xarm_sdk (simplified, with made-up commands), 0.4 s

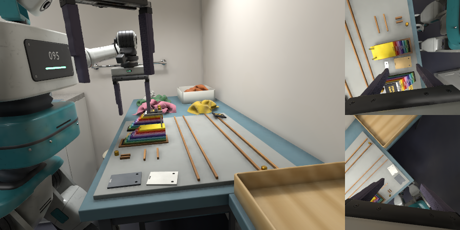R 370 -180 277, 0 0 -100, -71 -71 0, 128. L 309 196 113, 0 0 -100, -100 -5 0, 96. Base. Camera 479 -587 294, -3 97 -26, 100 2 -7
right.set_servo_cartesian([370.2, -179.6, 277.4, -179.9, -0.1, -45.0])
right.set_gripper_position(850)
left.set_servo_cartesian([308.7, 196.3, 113.0, -179.9, 0.3, -87.1])
left.set_gripper_position(637)
base.move(0.0, 0.0, 0.0)

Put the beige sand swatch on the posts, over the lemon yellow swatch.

left.set_servo_cartesian([307.9, 196.3, 59.3, -179.9, 0.2, -87.1])
